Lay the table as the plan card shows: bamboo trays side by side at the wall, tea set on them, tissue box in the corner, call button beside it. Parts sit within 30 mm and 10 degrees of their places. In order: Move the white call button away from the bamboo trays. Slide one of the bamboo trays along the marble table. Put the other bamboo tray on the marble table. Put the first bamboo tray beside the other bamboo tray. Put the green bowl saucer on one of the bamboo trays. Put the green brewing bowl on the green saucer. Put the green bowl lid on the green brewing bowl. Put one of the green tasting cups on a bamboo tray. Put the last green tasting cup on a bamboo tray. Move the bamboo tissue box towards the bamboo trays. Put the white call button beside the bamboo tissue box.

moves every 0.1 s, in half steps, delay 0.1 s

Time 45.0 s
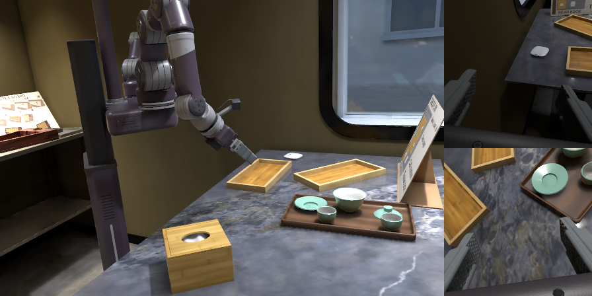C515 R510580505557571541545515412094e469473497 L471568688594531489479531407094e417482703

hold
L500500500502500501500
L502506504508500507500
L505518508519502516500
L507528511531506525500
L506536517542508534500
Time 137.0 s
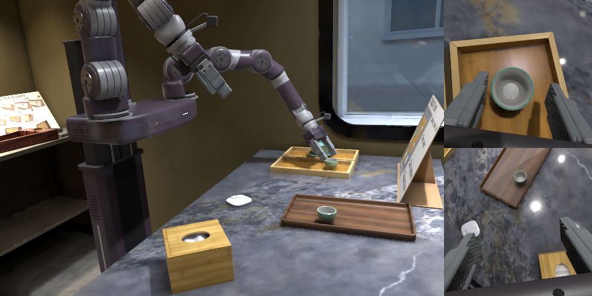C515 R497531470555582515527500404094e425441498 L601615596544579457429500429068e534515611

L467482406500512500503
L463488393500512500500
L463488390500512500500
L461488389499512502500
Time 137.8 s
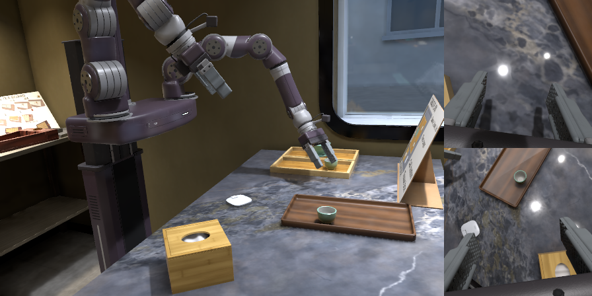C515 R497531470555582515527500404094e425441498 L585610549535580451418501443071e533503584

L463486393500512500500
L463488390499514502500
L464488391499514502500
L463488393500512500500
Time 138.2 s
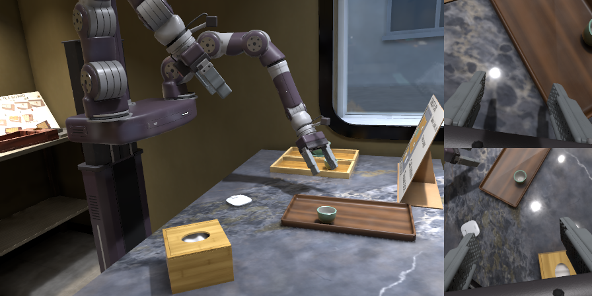C515 R497531470555582515526500404094e425441498 L578608529530580448413500450074e529501569

L463488393498512499500
L462488392500512500500
L464488395500512500503
L466488404500512500500
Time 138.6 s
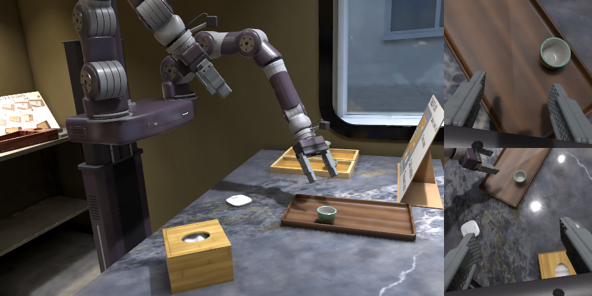C515 R497531470555582515526500404094e425441498 L571606506526580446409501458076e523501555

L472490418499510502500
L479492441499506502500
L486494461498504499500
L492496482
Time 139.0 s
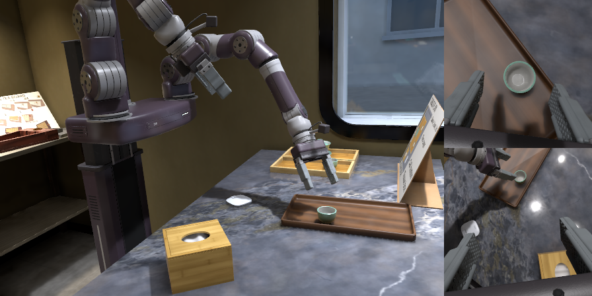C515 R497531470555582515527500404094e425441498 L566605492523580445407500462077e520502548

L496496495
hold
hold
hold
hold
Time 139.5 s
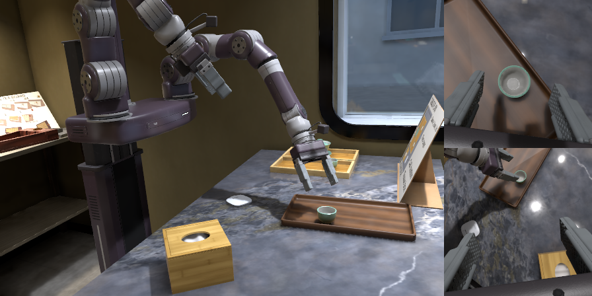C515 R497531470555582515527500404094e425441498 L566605491523580445407500463077e519502547

L500498504
hold
hold
hold
L501522494
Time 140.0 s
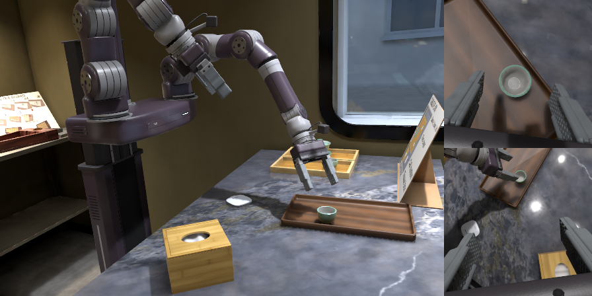C515 R497531470555582515527500404094e425441498 L566605491523580445407500463077e520502548

L505544487
L507556483
L506554485
L505548487500500500500
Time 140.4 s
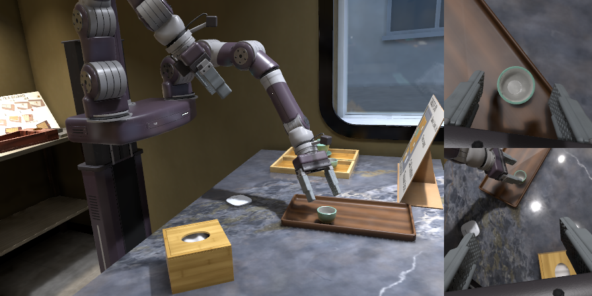C515 R497531470555582515527500404094e425441498 L567615488522580445407500463077e521513545

L503538490
L503530490
L502526492
hold
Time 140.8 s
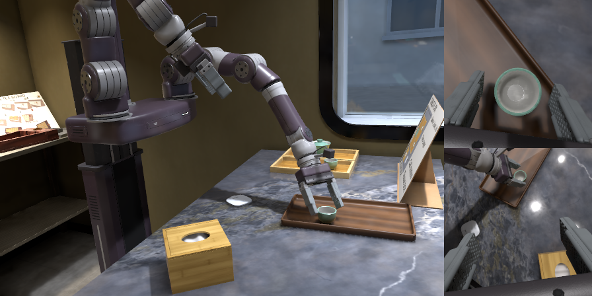C515 R497531470556582515527500404094e425441498 L568623486522580445407500463077e521522544

L500502500
hold
hold
hold
L499498502500500500469
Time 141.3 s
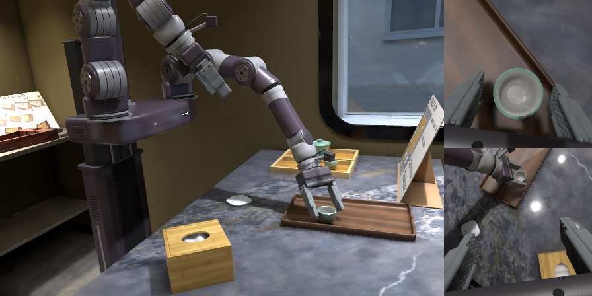C515 R497531470556582515527500404094e425441498 L568623486522580445407500463077e521523544

hold
hold
hold
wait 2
L497482501500500500490
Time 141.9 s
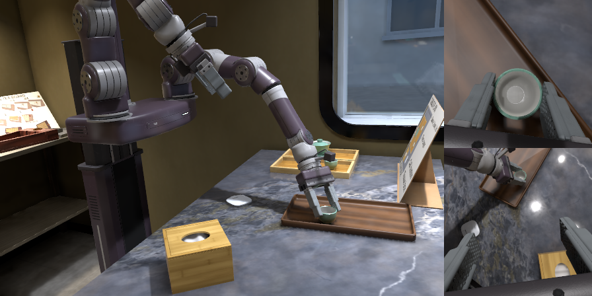C515 R497531470555582515527500404094e425441498 L568623486522580445407500463052e521523544

L497464505
L498454527500498500500
L497454552500494500500
L498470582500488500500
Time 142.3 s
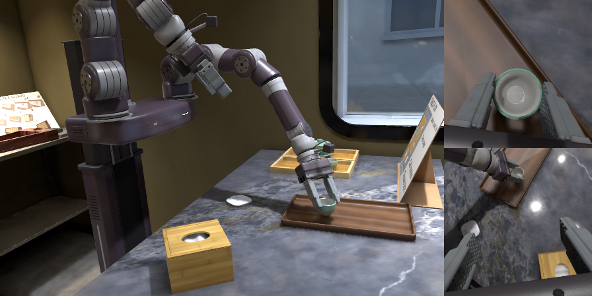C515 R497531470555582516527500404094e425441498 L568614492524580445408500460052e521513547

Re499500497 L498488606500486500500e515458549
L500496618500484500500e519466558
L501496621500484500500
L499496620500484500500
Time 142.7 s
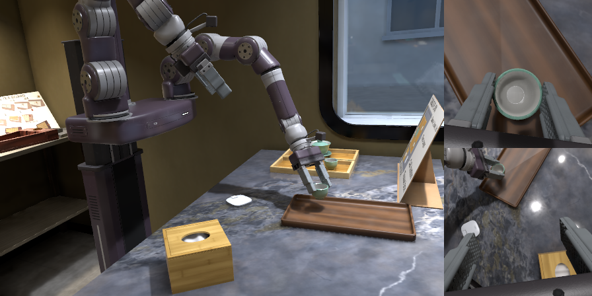C515 R497531470555582516527500404094e425441498 L569614514529580448413500451052e524505558

L498498617500482500500
L498498617500482500500
L499498620502484501500
L499498620502484501500
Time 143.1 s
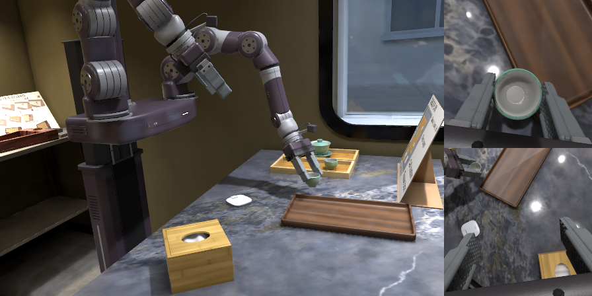C515 R497531470556582516527500404094e425441498 L569613538535580452419500441052e527502573

L498498617500484500500
L498496617500484500500
L497496619500482500500
L500498618502482501500
